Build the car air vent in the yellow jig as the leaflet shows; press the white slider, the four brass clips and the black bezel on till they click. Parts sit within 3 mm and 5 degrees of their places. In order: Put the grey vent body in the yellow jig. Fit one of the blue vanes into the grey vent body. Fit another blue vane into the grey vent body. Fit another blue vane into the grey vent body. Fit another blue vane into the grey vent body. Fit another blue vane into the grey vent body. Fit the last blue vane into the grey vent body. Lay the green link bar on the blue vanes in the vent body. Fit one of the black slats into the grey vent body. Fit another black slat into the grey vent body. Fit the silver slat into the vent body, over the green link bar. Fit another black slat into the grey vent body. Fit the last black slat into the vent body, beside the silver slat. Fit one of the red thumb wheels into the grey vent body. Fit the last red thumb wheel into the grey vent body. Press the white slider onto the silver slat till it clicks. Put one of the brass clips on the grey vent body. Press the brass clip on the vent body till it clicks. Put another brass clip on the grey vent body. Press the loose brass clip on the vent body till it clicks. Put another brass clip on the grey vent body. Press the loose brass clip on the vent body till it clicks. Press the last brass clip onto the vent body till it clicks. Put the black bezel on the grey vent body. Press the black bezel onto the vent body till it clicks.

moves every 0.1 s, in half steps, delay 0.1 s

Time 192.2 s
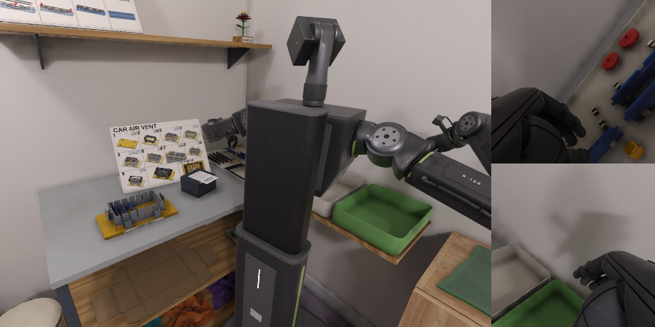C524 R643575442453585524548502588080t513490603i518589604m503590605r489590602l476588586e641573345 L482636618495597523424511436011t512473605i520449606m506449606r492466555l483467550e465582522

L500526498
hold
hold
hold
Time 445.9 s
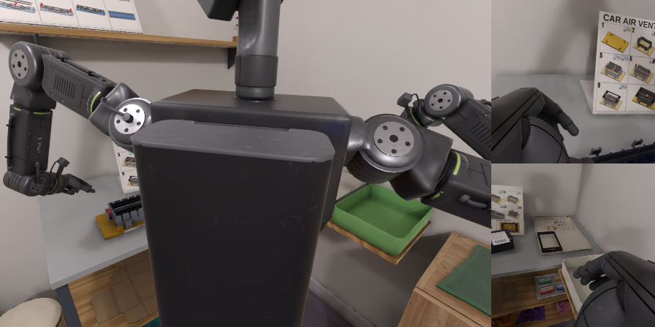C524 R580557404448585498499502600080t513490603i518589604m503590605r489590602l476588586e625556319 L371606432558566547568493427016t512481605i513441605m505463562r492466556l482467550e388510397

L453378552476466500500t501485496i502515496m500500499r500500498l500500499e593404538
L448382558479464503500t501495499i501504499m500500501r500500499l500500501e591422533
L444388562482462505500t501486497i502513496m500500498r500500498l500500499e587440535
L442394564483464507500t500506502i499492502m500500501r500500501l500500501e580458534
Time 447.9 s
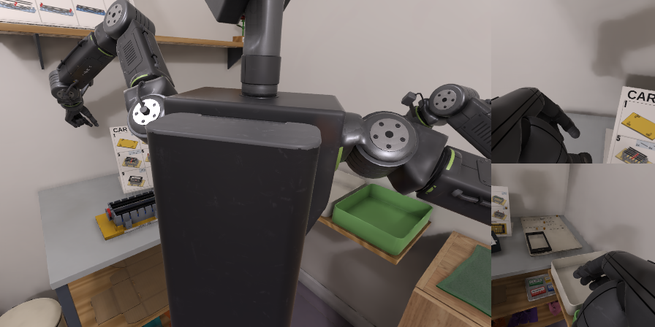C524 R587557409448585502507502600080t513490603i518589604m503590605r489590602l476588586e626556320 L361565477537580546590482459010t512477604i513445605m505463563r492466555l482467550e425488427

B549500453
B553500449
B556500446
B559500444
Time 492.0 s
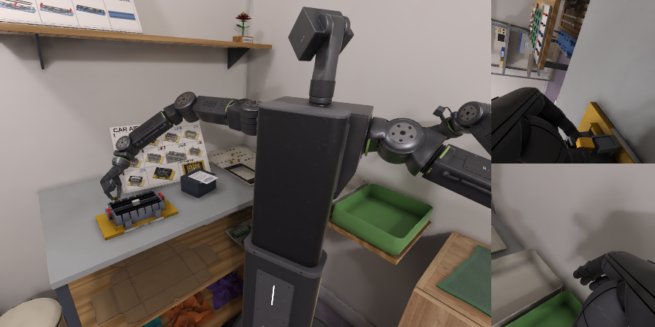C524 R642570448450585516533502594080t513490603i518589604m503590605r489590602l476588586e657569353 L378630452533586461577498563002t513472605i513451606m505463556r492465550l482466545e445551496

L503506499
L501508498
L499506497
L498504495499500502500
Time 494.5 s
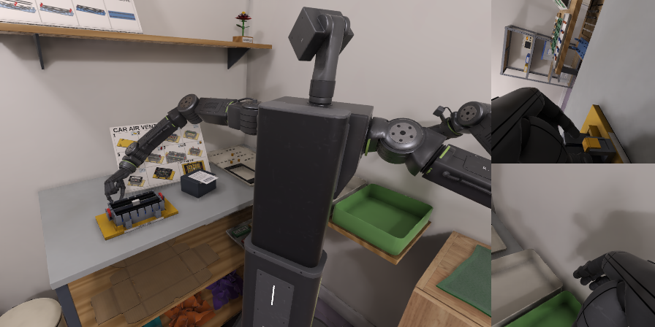C524 R642570448450585516533502594080t513490603i518589604m503590605r489590602l476588586e657569353 L379633452521585451577516562011t512477605i512444606m505463561r492465553l482466547e447554499

Lm500500502l500500501
Lr500501502l501501503
L502498501
L508494506
L515490511
L518494514
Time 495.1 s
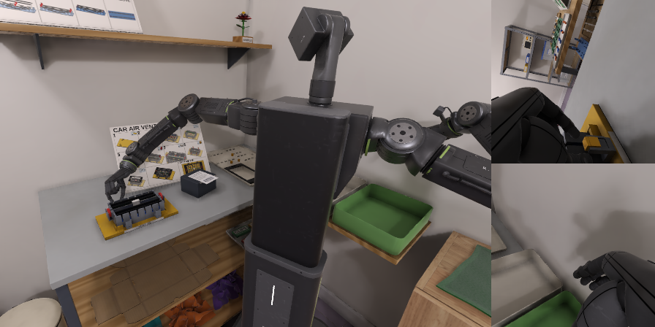C524 R642570448450585516533502594080t513490603i518589604m503590605r489590602l476588586e657569353 L380632453522585451577516562011t512477605i512444606m505464562r492466555l482467550e448553500

L518502514
L512510507500498500500
L506514502
L502514501
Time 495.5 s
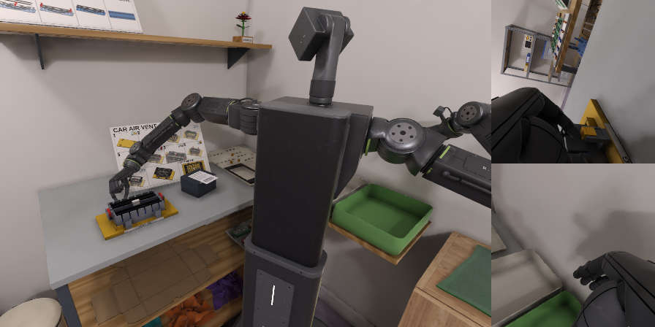C524 R643570448450585516533502594080t513490603i518589604m503590605r489590602l476588586e657569353 L382633455522585451576516562011t512477605i512444606m505464562r492466555l482467550e450553502

Li500501499
L500504500
L500498500i501502499
L500480500
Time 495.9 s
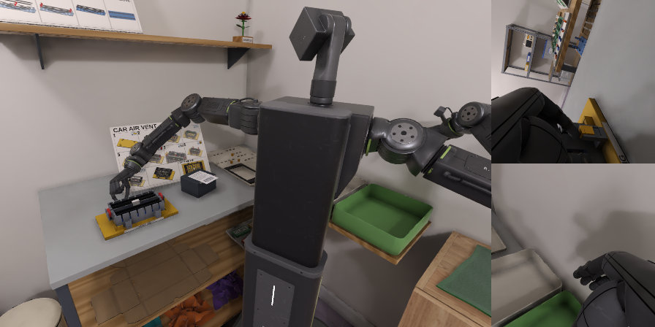C524 R643570448450585516533502594080t513490603i518589604m503590605r489590602l476588586e657569353 L382633455521585451576517563011t512477605i512443605m505463563r492466555l482467550e449554502

L501460498
L501448498
L501450498
L501464498
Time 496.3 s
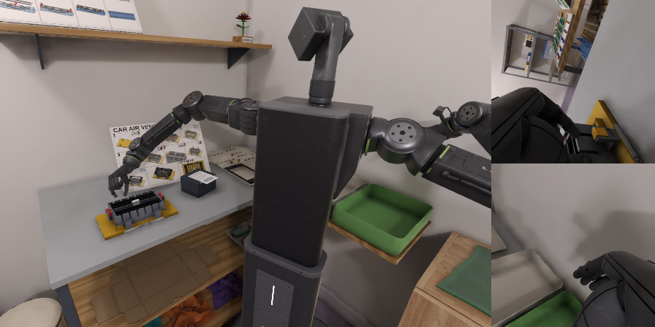C524 R642570448450585516533502594080t513490603i518589604m503590605r489590602l476588586e657569353 L382628455522585452576516563010t512477605i513445605m505463563r492466555l482467550e451551504

hold
Li499500500
hold
hold
L509480510
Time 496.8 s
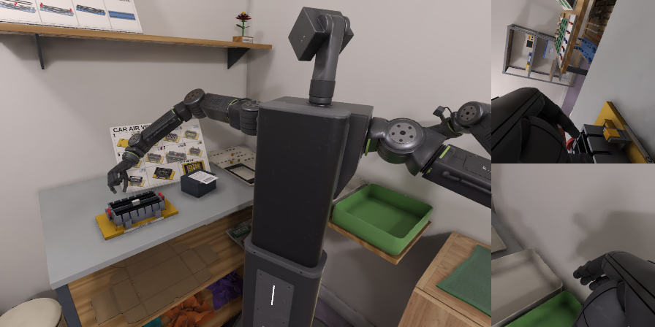C524 R642570448450585516533502594080t513490603i518589604m503590605r489590602l476588586e657569353 L382624455522585452576516563010t512477605i512445605m505463563r492466555l482467550e452549505

L520464525501502498500
L539458553508510497500
L556466575515518495500
L568476593523526492500
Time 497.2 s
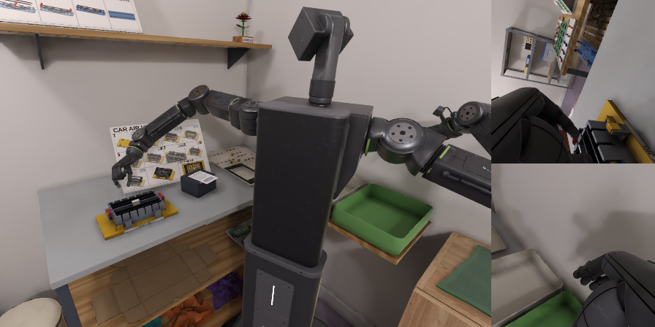C524 R642570448450585516533502594080t513490603i518589604m503590605r489590602l476588586e657569353 L386619461521586453579514560010t512477605i512445605m505463563r492466555l482467550e456546509

L575484602525530491500
L578488605526532489500e574424530
L580490606526532489500
L582492605526532489500
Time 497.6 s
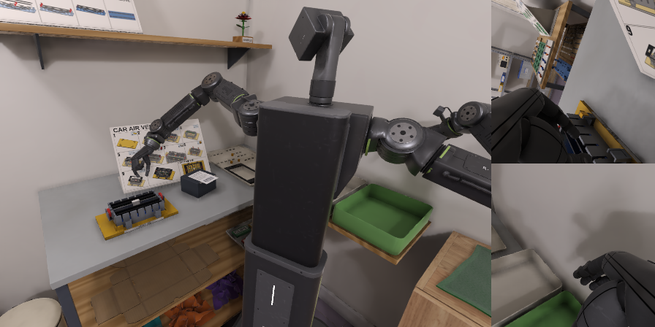C524 R643570448450585516533502594080t513490603i518589604m503590605r489590602l476588586e657569353 L398617479518591462588502547010t512477605i512445605m505463563r492466555l482467550e469533516

L586492602526532489500
L589492599526532489500
L593490594526532489500
L599492590525532493500
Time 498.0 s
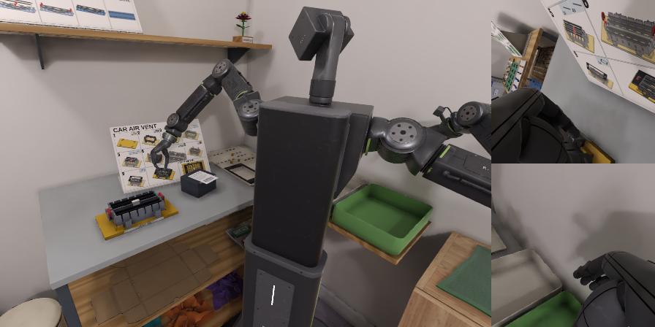C524 R643570448450585516533502594080t513490603i518589604m503590605r489590602l476588586e657569353 L413616496517595473595491529010t512477605i512445605m505463563r492466555l482467550e480521518

L604492588520532498500
L608492583516530502500
L613490579516530504500
L615492573516530504500
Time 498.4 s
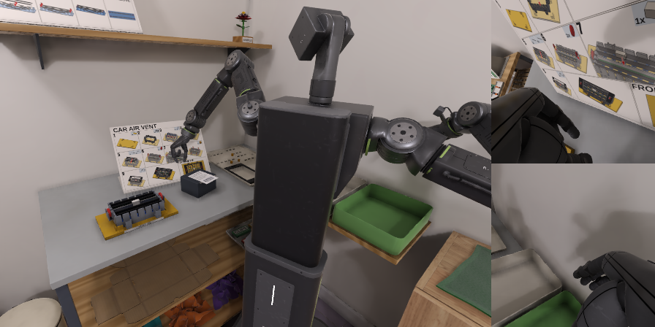C524 R643570448450585516533502594080t513490603i518589604m503590605r489590602l476588586e657569353 L430614512513597481599489509010t512477605i512445605m505463563r492466555l482467550e493512517

L616492569516530502500
L614494571516528502500
L611498578514530502500
L603504586514530503500
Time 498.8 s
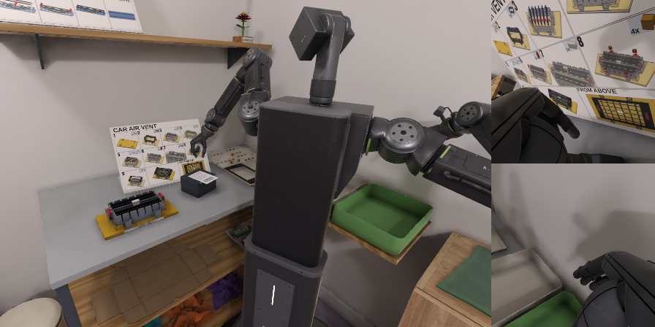C524 R643570448450585516533502594080t513490603i518589604m503590605r489590602l476588586e657569353 L450613524507599489599492491010t512477605i512445605m505463563r492466555l482467550e510508517

L595508595516530504500
L585514604513528505500
L574518610509528504500
L560524618507526505500
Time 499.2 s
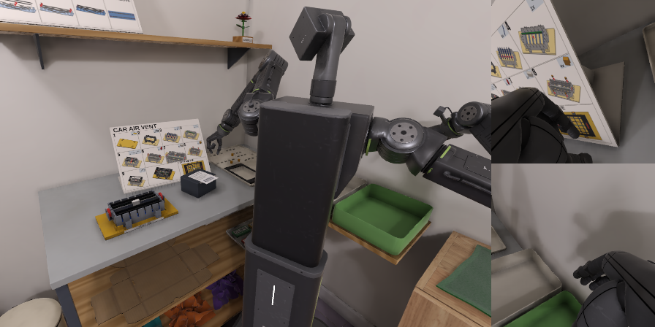C524 R643570448450585516533502594080t513490603i518589604m503590605r489590602l476588586e657569353 L465614541502600495596497474010t512477605i512445605m505463563r492466555l482467550e526511516

L549528622507524505500
L537532626507524505500
L530534627507524505500e515578526
L524536627507522505500e506582526
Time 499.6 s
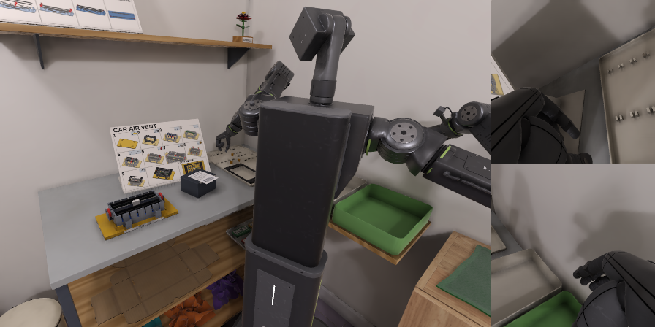C524 R643570448450585516533502594080t513490603i518589604m503590605r489590602l476588586e656569352 L474619562498600498592501460010t512477605i512445605m505463563r492466555l482467550e533520518

L523536628507522505500
L521538628508522506500
L519536627508522506500
L517536617507520505500
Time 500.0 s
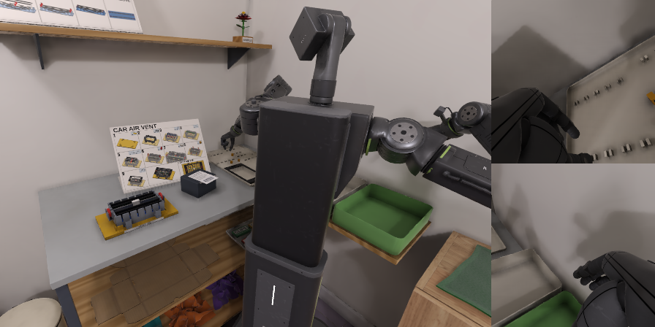C524 R643570448450585516533502594080t513490603i518589604m503590605r489590602l476588586e656569352 L478625584495600501586505449010t512477605i512445605m505463563r492466555l482467550e534534522

L513536605507518505500
L510536580506512502500
L505534556
L500524530
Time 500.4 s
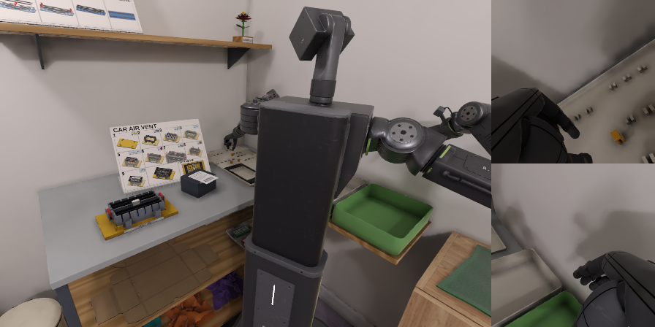C524 R643570448450585516533502594080t513490603i518589604m503590605r489590602l476588586e656569352 L481632601493600504581508441010t512477605i512445605m505463563r492466555l482467550e528549526

hold
hold
hold
hold
hold
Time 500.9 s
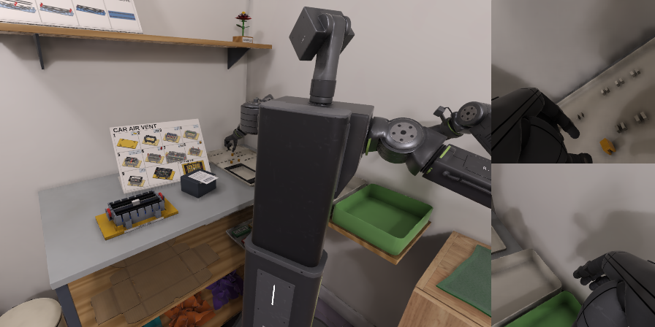C524 R643570448450585516533502594080t513490603i518589604m503590605r489590602l476588586e656569352 L481634604493600505580509441010t512477605i512445605m505463563r492466555l482467550e525554526

hold
L496498498
hold
L496498498
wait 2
L506508507500504500500
L511518515500506500500
L514526519500508500500
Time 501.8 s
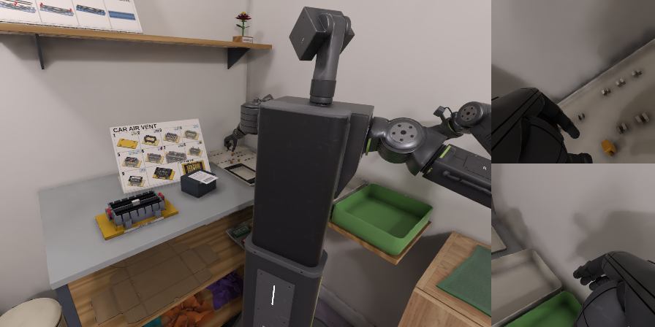C524 R643570448450585516533502594080t513490603i518589604m503590605r489590602l476588586e656569352 L481634604493600505580509441010t512477605i512445605m505463563r492466555l482467550e525555526

L511530515
L508528508500504500500
L504526502
hold
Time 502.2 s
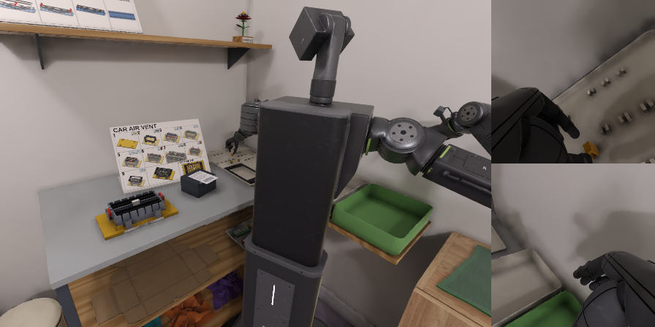C524 R643570448450585516533502594080t513490603i518589604m503590605r489590602l476588586e656569352 L483639607493600505578509438010t512477605i512445605m505463563r492466555l482467550e522561526

L500508500
hold
hold
L499498497
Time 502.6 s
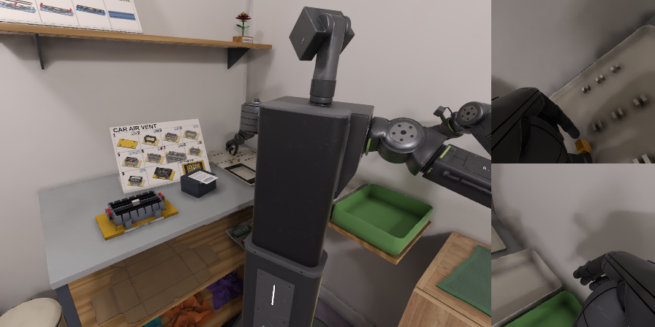C524 R643570448450585516533502594080t513490603i518589604m503590605r489590602l476588586e656569352 L483641607493600505578509437010t512477605i512445605m505463563r492466555l482467550e521563526

Lt500496500i500502500
Lt500494500i500504501
Lt500494500i500504500
Lt501494500i501505500
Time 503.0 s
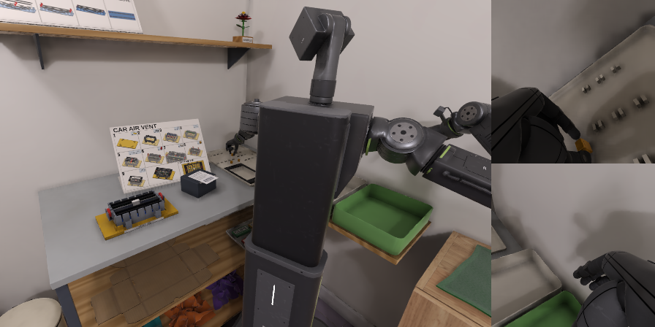C524 R643570448450585516533502594080t513490603i518589604m503590605r489590602l476588586e656569352 L483641607493600505578509437006t512473605i513447606m505464563r492466555l482467550e521563526

Lt500494500i501507500
Lt500498499i500502499
Lt501494498i501506498m500500499r500500499l500500499
Lt501492497i501508497m500500497r500500497l500500498
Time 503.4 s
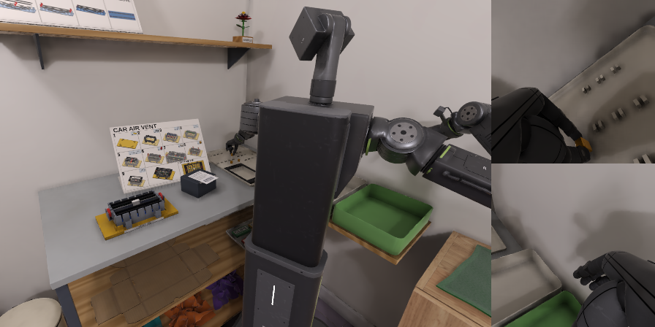C524 R643570448450585516533502594080t513490603i518589604m503590605r489590602l476588586e656569352 L483641607493600505578509437002t512471605i513449606m505463563r492466555l482467550e521563526

hold
Lt500491497i501508497m500500497l500500498
Lm500500497r500500498l500500498
Lr500500498
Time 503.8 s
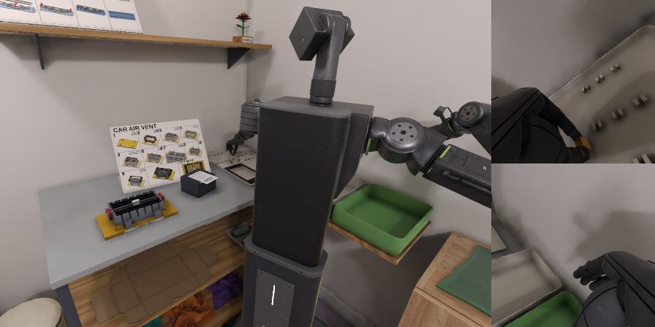C524 R643570448450585516533502594080t513490603i518589604m503590605r489590602l476588586e656569352 L483641607493600505578509437001t512470605i513450605m505463559r492466553l482467548e521563526

hold
Lt502492498m500500497r499500498l500500498
hold
hold
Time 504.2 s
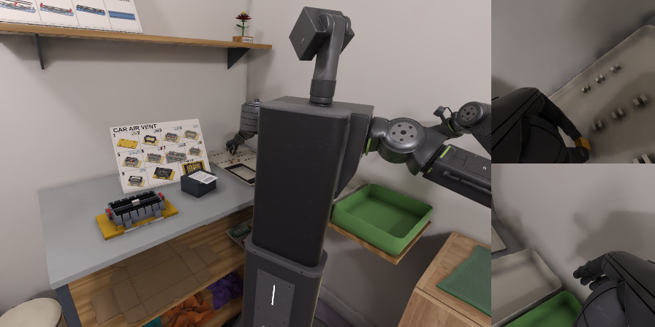C524 R643570448450585516533502594080t513490603i518589604m503590605r489590602l476588586e656569352 L483641607493600505578509437001t512470605i513450605m505463556r492466550l482467546e521563526

Lm500499498r500499499l500499499
hold
hold
L501480498
L501462498r500499499
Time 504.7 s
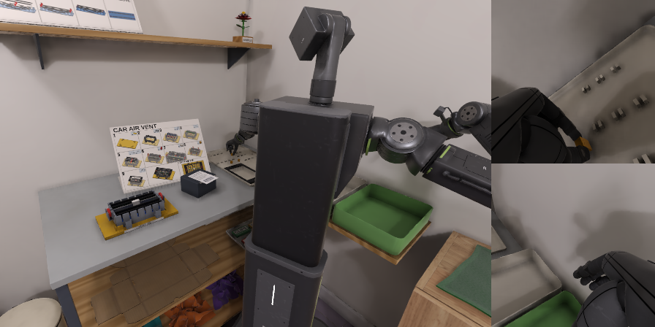C524 R643570448450585516533502594080t513490603i518589604m503590605r489590602l476588586e656569352 L483641607493600505578509437002t513470605i513450605m505462554r492465549l482466544e521563526

L501450498
L499452497
L499466497
hold
